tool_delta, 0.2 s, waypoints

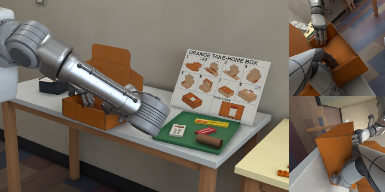R -72 606 1567, 35 72 60, -84 -4 54, 11, tips 16 37 135, 25 64 135, 7 64 135, -11 65 131. L -274 613 1686, -1 100 9, -83 -6 56, 66, tips 12 -10 134, 25 -93 135, 6 -92 136, -12 -92 132. Base. Camera 1394, 1 31 95, 100 -4 0

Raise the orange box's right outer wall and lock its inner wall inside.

R506497507500495499501t500500500i500501500m500500500r500501500 L501502512496500500499t500499500i501500501m500502500r500501500 B500500500
